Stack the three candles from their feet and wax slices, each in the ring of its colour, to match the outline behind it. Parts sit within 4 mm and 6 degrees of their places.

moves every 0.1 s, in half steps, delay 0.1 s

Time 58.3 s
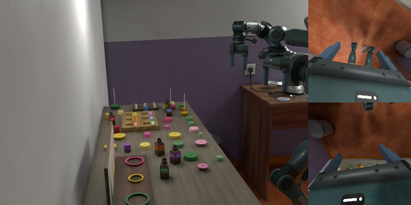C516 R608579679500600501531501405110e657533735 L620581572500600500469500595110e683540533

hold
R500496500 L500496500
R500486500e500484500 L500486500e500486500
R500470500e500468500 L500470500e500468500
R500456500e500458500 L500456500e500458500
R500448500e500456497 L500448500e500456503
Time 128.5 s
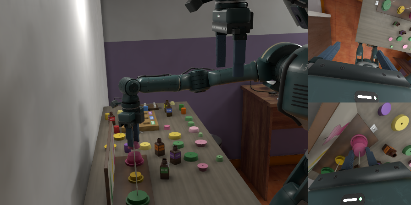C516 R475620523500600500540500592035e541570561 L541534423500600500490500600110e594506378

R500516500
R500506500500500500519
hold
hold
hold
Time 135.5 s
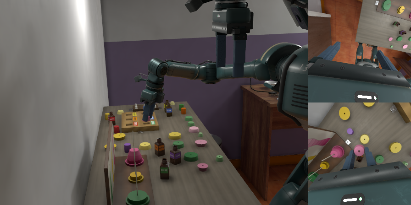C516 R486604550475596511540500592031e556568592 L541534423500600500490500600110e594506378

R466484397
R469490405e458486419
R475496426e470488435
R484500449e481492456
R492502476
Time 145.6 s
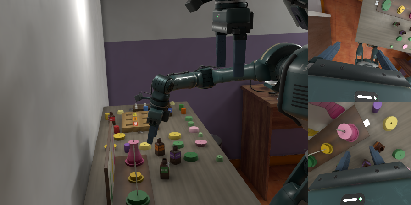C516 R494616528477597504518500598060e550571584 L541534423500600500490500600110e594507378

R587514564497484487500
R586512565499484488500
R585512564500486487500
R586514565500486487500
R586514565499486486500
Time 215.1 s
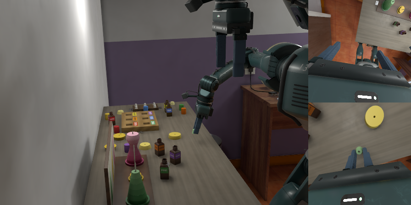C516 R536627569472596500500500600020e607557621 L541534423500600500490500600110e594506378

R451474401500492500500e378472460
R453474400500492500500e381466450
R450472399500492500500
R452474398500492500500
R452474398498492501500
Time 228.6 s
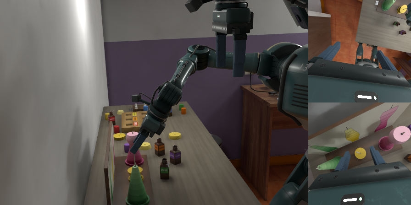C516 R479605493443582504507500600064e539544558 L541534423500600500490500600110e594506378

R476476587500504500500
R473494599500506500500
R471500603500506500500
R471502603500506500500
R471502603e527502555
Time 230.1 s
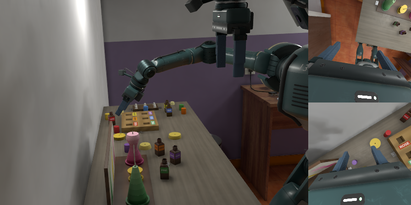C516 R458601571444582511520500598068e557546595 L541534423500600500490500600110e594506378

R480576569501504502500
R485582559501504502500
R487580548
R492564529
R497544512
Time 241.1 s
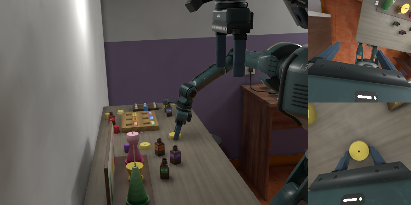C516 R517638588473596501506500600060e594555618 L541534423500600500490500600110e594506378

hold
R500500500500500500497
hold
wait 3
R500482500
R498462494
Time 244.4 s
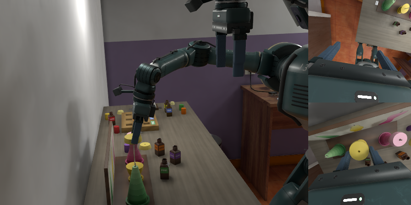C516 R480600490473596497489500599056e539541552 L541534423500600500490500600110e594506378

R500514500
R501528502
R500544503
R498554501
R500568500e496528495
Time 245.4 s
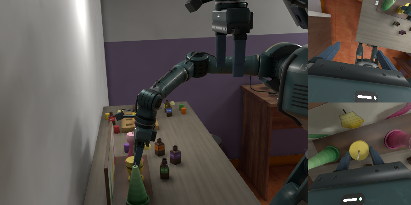C516 R480621490473596497489500599056e538551551 L541534423500600500490500600110e594506378

hold
R500500500
hold
hold
R500500500
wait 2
R503482500
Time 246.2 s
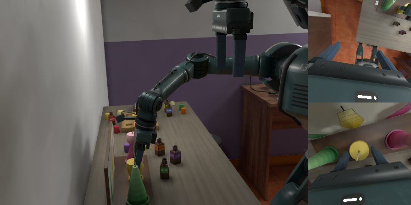C516 R480622490472596497489500599066e538552551 L541534423500600500490500600110e594506378

R510460503
R516432508
R519414518499504498500e510450533
R517418542499508496500e514450545
R514440567501514492500e517466555
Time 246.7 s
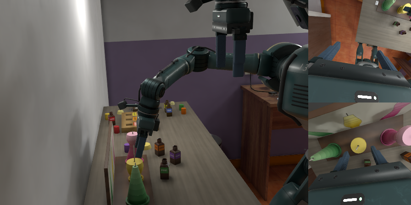C516 R483609492472596497490500600066e539544556 L541534423500600500490500600110e594506378

R507470591500518487500e519480561
R502490604500522487500
R501500613500524487500
R500500614500524487500
R500502614499524486500
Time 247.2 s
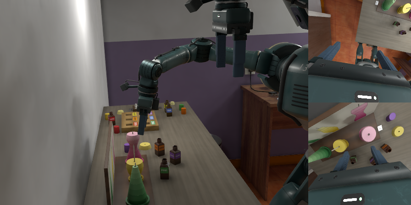C516 R485601516482598501507500600066e544540572 L541534423500600500490500600110e594506378

R500506611497524487500e526506553
R500522608497522487500e524512547
R501538603499520488500e522520541
R500560591498520491500e514530532
R498576580497518492500e511536524
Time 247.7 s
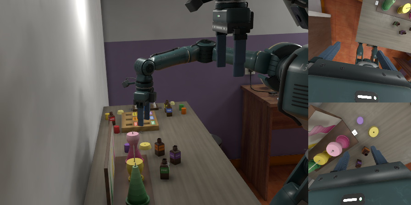C516 R485606546494600502528500596066e551543586 L541533423500600500490500600110e594506378

R500586566498514494500e503538513
R500586556499510496500
R500570536500506497500
R499548516500504497500
R500524503
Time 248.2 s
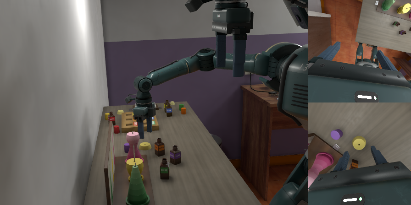C516 R484626562500600500539500592066e552553590 L541534423500600500490500600110e594506378

hold
hold
hold
hold
R495514496500500500497
R491530495500500500496
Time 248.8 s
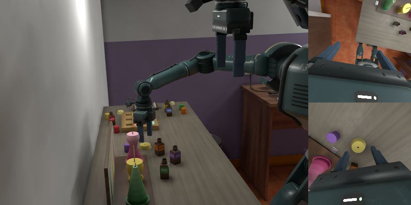C516 R484630563500600500540500592066e552555589 L541534423500600500490500600110e594506378

R492540496
R497536500500500500497
R500524500
R500510500500500503497
R500502500
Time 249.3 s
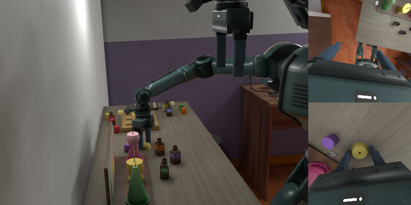C516 R483638562501600500540500592059e550559586 L541534423500600500490500600110e594506378

R500500500500500500500
hold
R500502500500500500497
R500502500500500500496
hold
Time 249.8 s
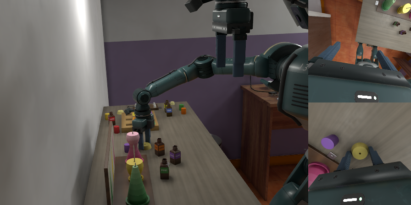C516 R483638562500600500540500592053e550559587 L541534423500600500490500600110e594506378

R500500500500500500497
hold
hold
hold
hold
R500482500
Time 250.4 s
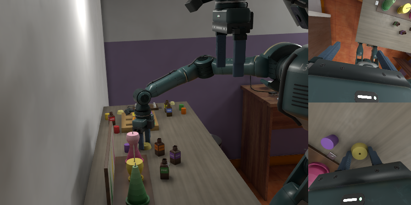C516 R483638562500600500540500592050e550559587 L541534423500600500490500600110e594506378

R500460500
R500430500e505462509 Le498500501
R500410497e505454509
R500396490e505454506
R498394481499502498500e504454499
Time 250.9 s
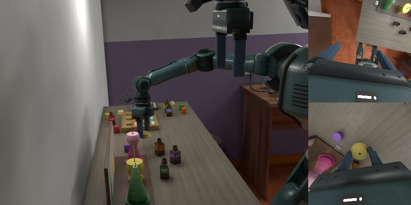C516 R483622562499600500540500592050e552552589 L541534423500600500490500600110e594506378

R498404461
R495422438500504500500
R494454416502506499500
R493478399502508499500
R494492391500508500500e468488436
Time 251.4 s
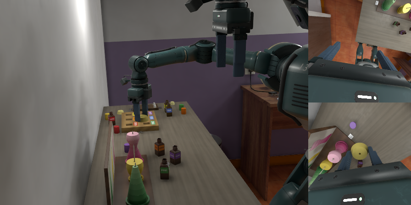C516 R482602546500600500544500590050e549543584 L541534423500600500490500600110e594506378

R493494389500508500500
R493494389500508500500
R494494388500508500500
R493494389500510500500e478500413
R492496392500508500500e483498407
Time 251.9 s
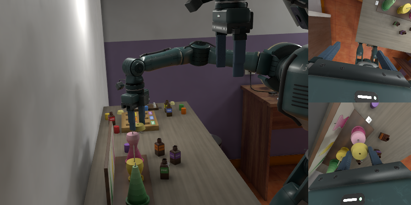C516 R480600517500600501551499586050e541542564 L541534423500600500490500600110e594506378

R494498394498506501500
R494500401498506501500
R496500422
R496502450500502500500
R497502477
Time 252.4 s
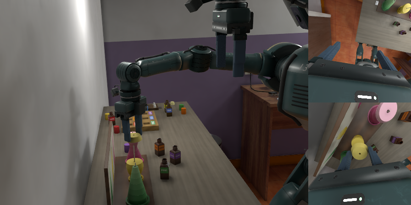C516 R479600492500600500555500584050e538544540 L541534423500600500490500600110e594506378

R498500491
hold
R500500500
R501502502
R500512503
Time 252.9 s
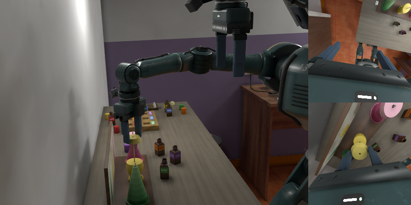C516 R479600490500600500555500583050e538545536 L541534423500600500490500600110e594506378

R497524502
R498536501
R500544500
R500554500
R500560500e498522494
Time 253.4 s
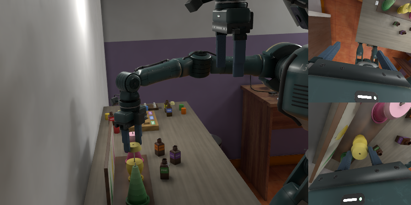C516 R478609490500600500555500583050e538548537 L541534423500600500490500600110e594506378

R500550500e500518497
R500532500
R501518502
R500506500500500500512
R500502500
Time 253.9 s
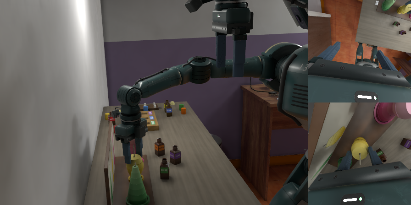C516 R478619490500600500555500583050e537553536 L541534423500600500490500600110e594506378

hold
hold
hold
hold
R506486495
R515466491
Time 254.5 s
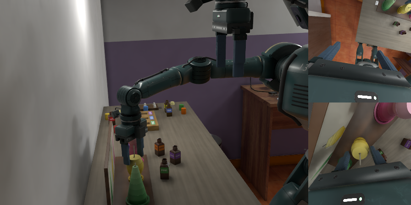C516 R478619490500600500555500583062e537554536 L541534423500600500490500600110e594506378

R528442481
R540424474
R548418468e505444514
R548424468
R539442475
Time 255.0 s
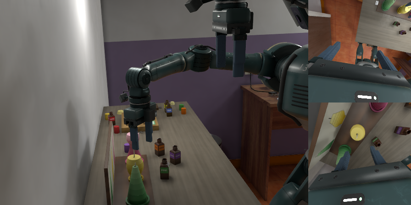C516 R488601484499600500555500583062e538543540 L541534423500600500490500600110e594506378

R527460482
R513480490
hold
hold
hold
hold
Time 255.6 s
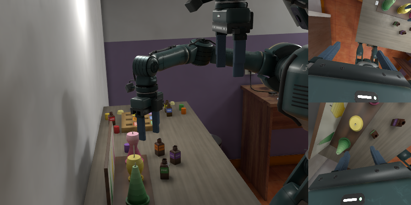C516 R493594481500600500555500583062e539538540 L541534423500600500490500600110e594507378

B499498501
B499495503
R501500502 B498492505
B497489506
B496487507
B495485509
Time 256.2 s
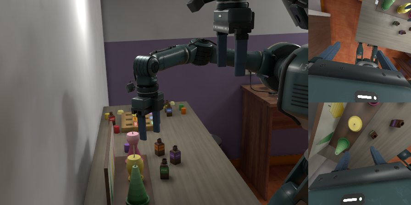C516 R493594482500600500554500584062e539538543 L542534425500600500489500599110e596507380

B495482511
B495480512
B494478513
B493475514
B492473516
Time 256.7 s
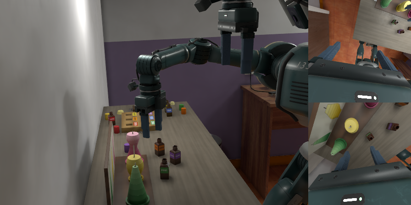C516 R495594486500600500551500586062e538538549 L546534431500600500485500599110e602507389

B492471517
B492469518
B491468519
B491467519
B490465520
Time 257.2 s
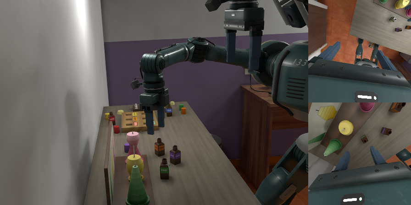C516 R498594494500600500545500589062e537538559 L553534442500600500479500598110e611507404

B490463521
B490462522
B490462522
B489461523
B489460524
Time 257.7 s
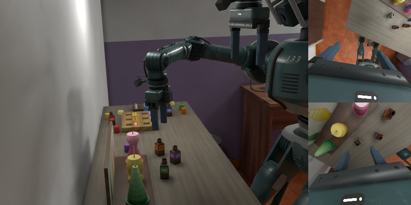C516 R501594503500600500538500592062e535538571 L559534456500600500471500596110e620507422

B489459524
B489459523
B489459524
B489459524
B489459524
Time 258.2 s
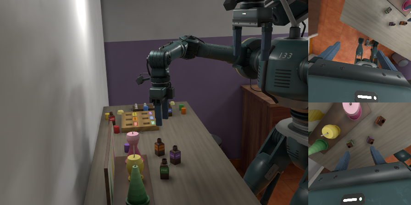C516 R504594514500600500530500596062e531538584 L566534472500600500463500593110e630507444

B489460523
B489461523
B490461522
B490461522
B490463522
